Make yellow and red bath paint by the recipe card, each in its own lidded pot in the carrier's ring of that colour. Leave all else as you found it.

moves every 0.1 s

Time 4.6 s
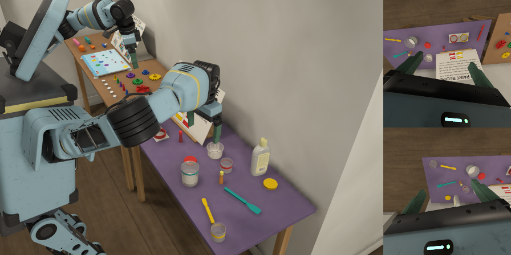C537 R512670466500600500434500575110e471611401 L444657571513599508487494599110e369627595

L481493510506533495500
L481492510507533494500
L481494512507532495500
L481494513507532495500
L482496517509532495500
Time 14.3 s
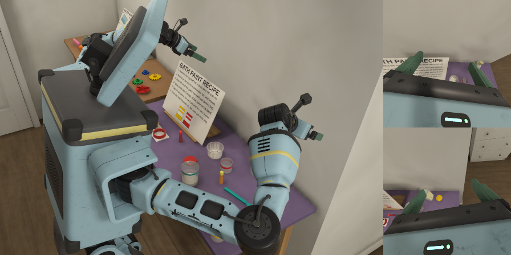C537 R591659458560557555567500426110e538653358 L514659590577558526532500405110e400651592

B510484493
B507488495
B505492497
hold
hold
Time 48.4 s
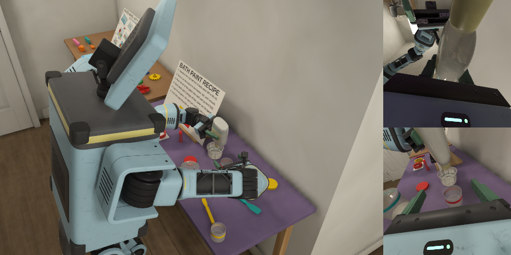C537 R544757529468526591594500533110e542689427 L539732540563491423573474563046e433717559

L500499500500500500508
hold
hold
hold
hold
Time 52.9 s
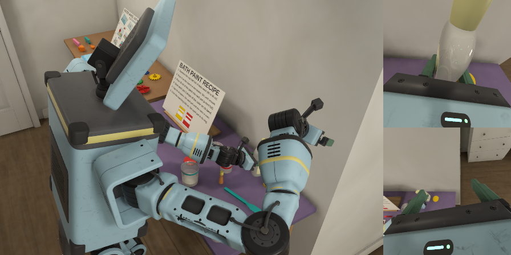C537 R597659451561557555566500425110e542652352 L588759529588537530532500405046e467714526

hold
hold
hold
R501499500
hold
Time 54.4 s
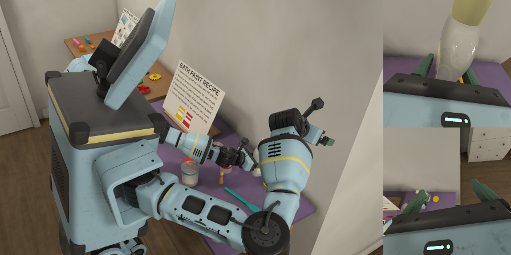C537 R597659451561557555566500425110e542652352 L587761529588537530532500405064e467714526

hold
hold
hold
hold
hold
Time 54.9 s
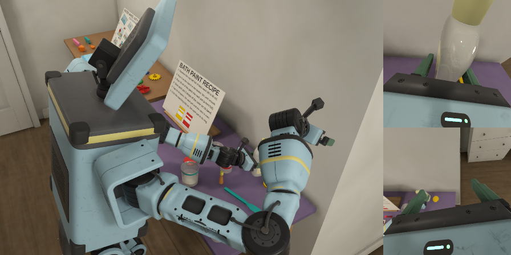C537 R597659451561557555566500425110e542652352 L587761529588537530532500405064e467714526

hold
L489492496500500500526
L477484492
L469481491
L468478490
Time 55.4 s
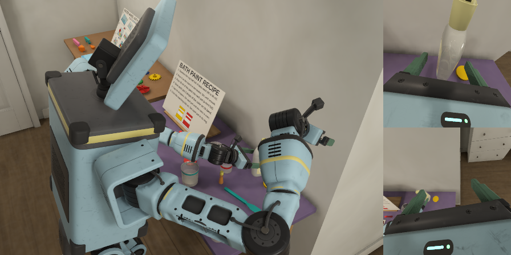C537 R597659451561557555566500425110e542652352 L577754526588537530532500405090e458719533

L467477489
L466479491500499501508e473511515
L462488503499497502500e470510515
L457497517498495503500
L455504526498493505500
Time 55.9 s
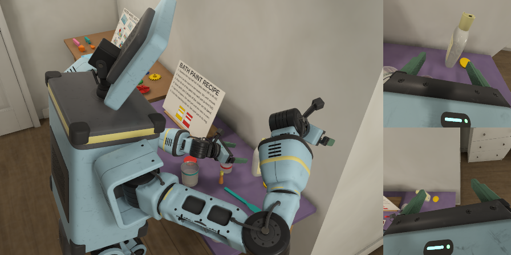C537 R597659451561557555566500425110e542652352 L556747528585541533537499407098e442724543

L453509529497492506500
L454509530497492505500
L454509531498492505500
L453510531498492506500
L455509529497493506500
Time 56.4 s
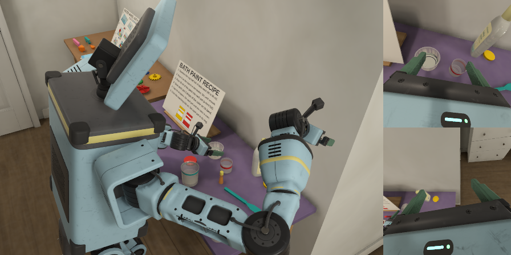C537 R597659451561557555566500425110e542652352 L533751542575551542549499413098e422724553

L462508525498494505500
L472506519499495503500
L485503510499497502500
hold
L500500500
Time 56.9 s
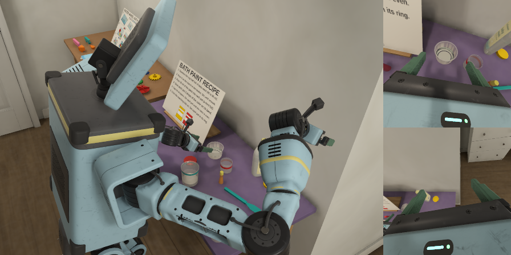C537 R597659451561557555566500425110e542652352 L520754550569556545555500416098e412722558

hold
hold
L507510505
L514519510
L518523513
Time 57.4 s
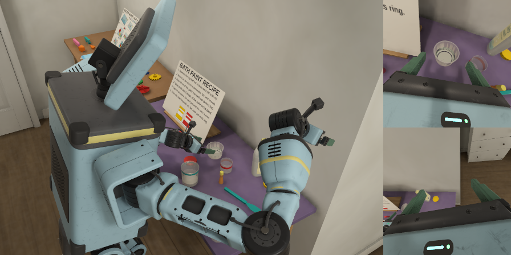C537 R597659451561557555566500425110e542652352 L524759553569556545555500416098e414722557

L520525514
L521525514
L520524513
L518521512
L514517509
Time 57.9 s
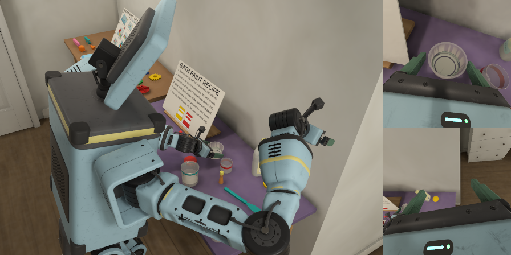C537 R597659451561557554566500425110e542652352 L535772560569556545555500416098e423724554

L510512506
L506508504
hold
L501500500
L500500500500500500481
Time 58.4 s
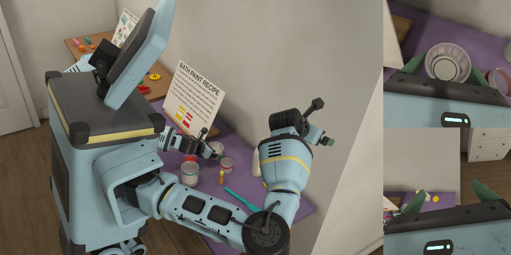C537 R597659451561557555566500425110e542652352 L537775562569556545555500416098e426724553

hold
hold
L500500500
hold
hold
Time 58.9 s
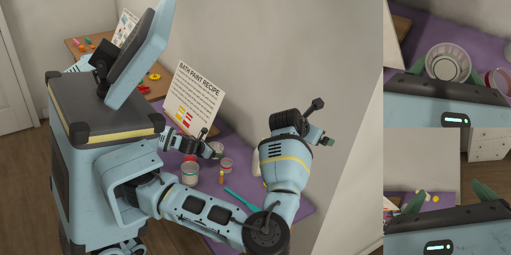C537 R597659451561557555566500425110e542652352 L537775562569556545555500416079e426724553

hold
hold
hold
hold
hold
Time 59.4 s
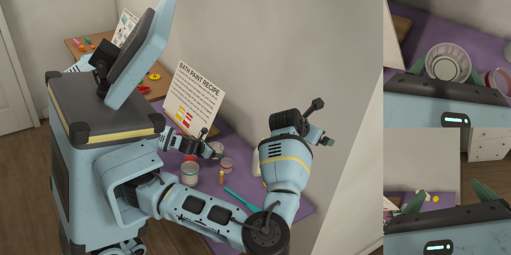C537 R597659451561557555566500425110e542652352 L537775562569556545555500416079e426724553

hold
hold
hold
hold
hold
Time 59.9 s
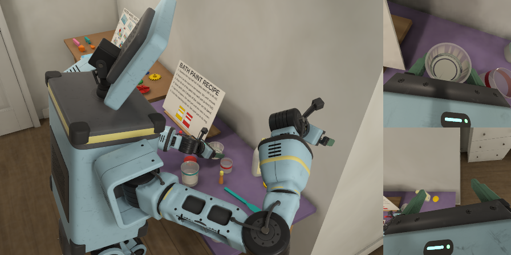C537 R597659451561557555566500425110e542652352 L537775562569556545555500416079e426724553

hold
hold
hold
hold
hold
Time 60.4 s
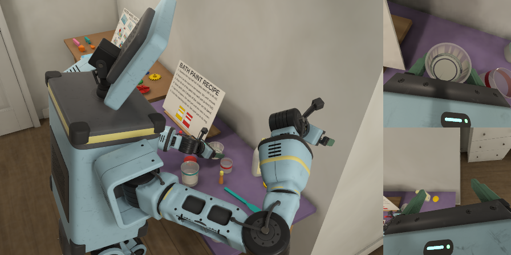C537 R597659451561557555566500425110e542652352 L537775562569556545555500416079e426724553

hold
hold
hold
hold
hold
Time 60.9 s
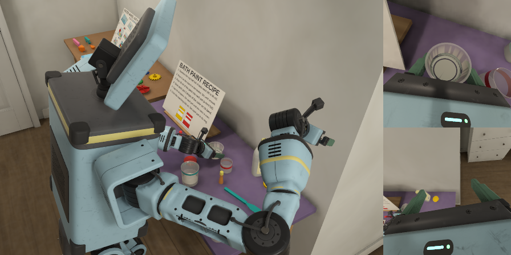C537 R597659451561557555566500425110e542652352 L537775562569556545555500416079e426724553

hold
hold
hold
hold
hold
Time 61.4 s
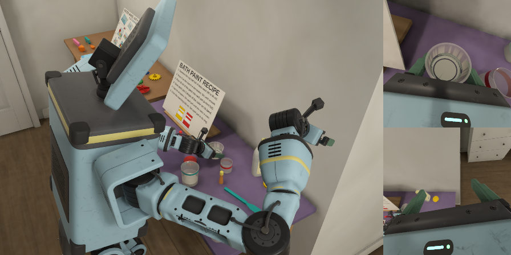C537 R597659451561557555566500425110e542652352 L537775562569556545555500416079e426724553

hold
hold
hold
hold
hold
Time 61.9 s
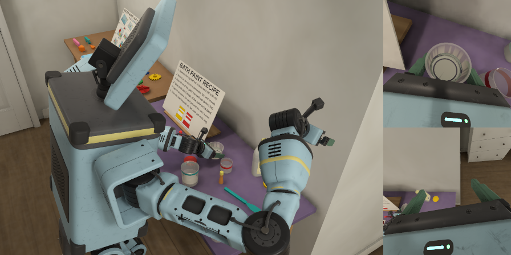C537 R597659451561557555566500425110e542652352 L537775562569556545555500416079e426724553

hold
hold
hold
hold
hold
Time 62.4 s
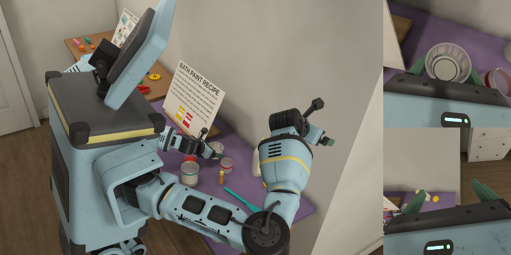C537 R597659451561557555566500425110e542652352 L537775562569556545555500416079e426724553

hold
hold
hold
hold
hold
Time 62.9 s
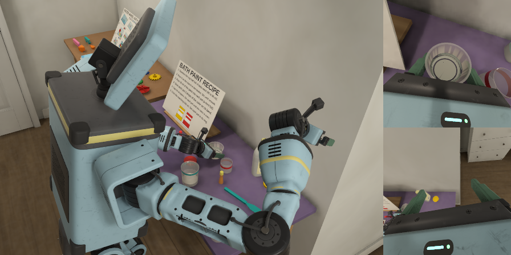C537 R597659451561557555566500425110e542652352 L537775562569556545555500416079e426724553

hold
hold
hold
hold
hold
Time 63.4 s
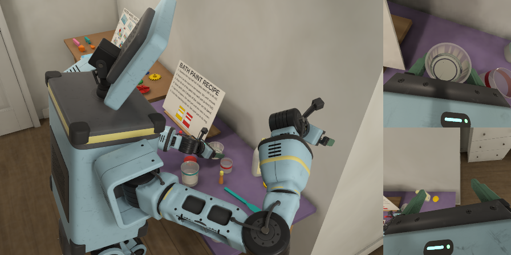C537 R597659451561557555566500425110e542652352 L537775562569556545555500416079e426724553

hold
L500500500500500500497
L500500500500500500509
L500500500500500500497
hold
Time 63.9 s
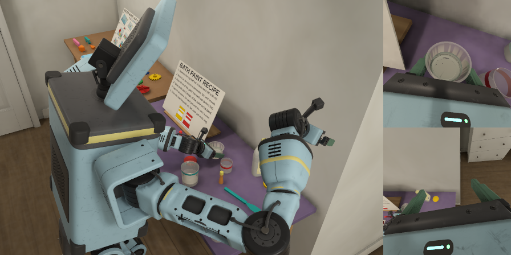C537 R597659451561557555566500425110e542652352 L537775562569556545555500416073e426724553

hold
L500500500500500500497
hold
hold
hold
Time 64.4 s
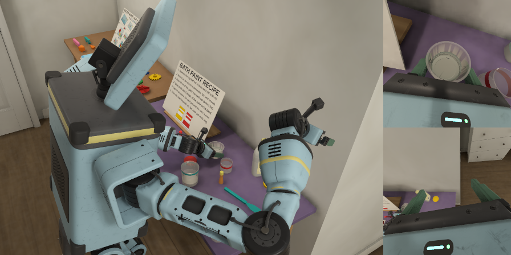C537 R597659451561557555566500425110e542652352 L537775562569556545555500416071e426724553

hold
hold
L500486500
L500472499
L500464495
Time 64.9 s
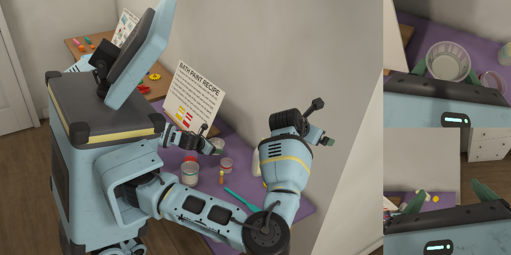C537 R597659451561557555566500425110e542652352 L537767561569556545555500416071e425723555

L497464488499499500500
L495465476498499499500
L493467466497500499500
L492470458496498499500
L492475455496495498500e508514478
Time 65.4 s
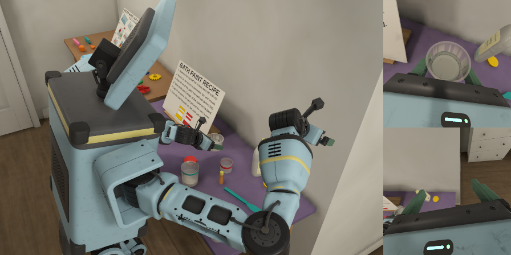C537 R597659451561557555566500425110e542652352 L534749545569557544557494418071e426723555

L492482452495492498500
L491487450494491498500
L488490449495493498500
L484492449496496499500
L482496450496497499500
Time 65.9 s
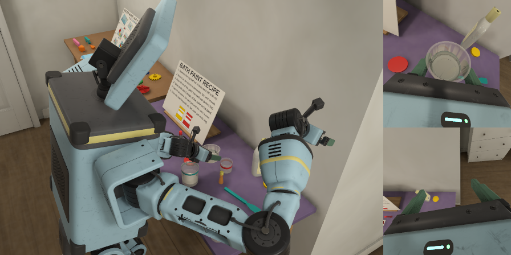C537 R597659451561557555566500425110e542652352 L527743517566559547566485426071e431731537

L481499451496495498500
L479503453497494499500
L479507456498493500500
L482508463499493500500
L486506472499494499500
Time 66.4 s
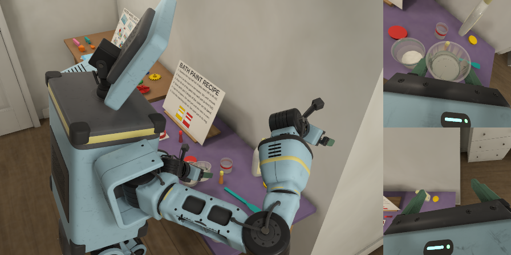C537 R597659451561557555566500425110e542652352 L516745494561561551574481435071e431737518

L492503485
hold
hold
hold
hold
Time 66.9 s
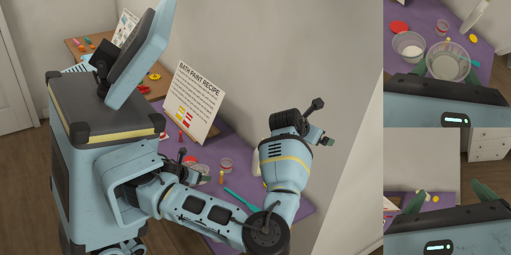C537 R597659451561557555566500425110e542652352 L515746491560561552575480437071e430737515

hold
L499501507494500497500
L498502513487500493500
L496501515485500492500
L496501515485500492500
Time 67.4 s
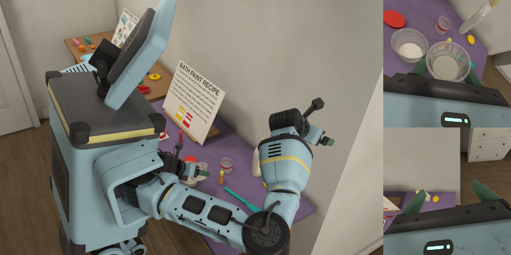C537 R597659452561557555566500425110e542652352 L514746497566563541572462442071e423738520

L497501515485500492500
L497500515485500492500
L498499514485500492500
L498500511486500492500
L498499506488500493500
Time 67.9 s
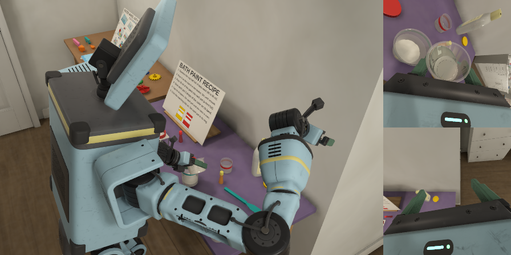C537 R597659451561557555566500425110e542652352 L513746504576561523564437456071e410736531

L499498502490500494500
L500498501491500495500
L499498501491500495500
L500497501490500494500
L499498501490500494500
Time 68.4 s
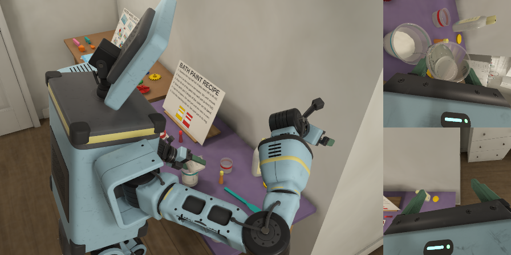C537 R597659451561557555566500425110e542652352 L512745504582556512557424469071e403735535

L499498501491500495500
L499498501491500495500
L500499501490500495500
L499499501490500494500
L499499502491500494500
